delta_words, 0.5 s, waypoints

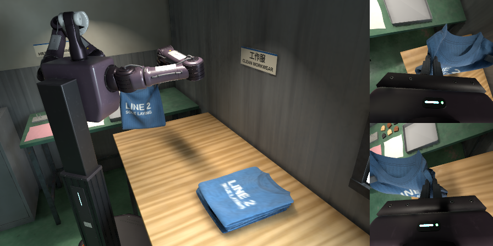R -209 485 1546, -35 78 51, 93 23 29, 6. L -425 484 1520, 21 78 59, 97 -24 -3, 7. Base. Camera 842, -3 44 90, 100 6 0

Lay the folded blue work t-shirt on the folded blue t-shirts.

R right 3 up 21 near 29 cw 10 close 2 L right 2 up 22 away 7 tipaway 1 cw 10 close 2 B500500500
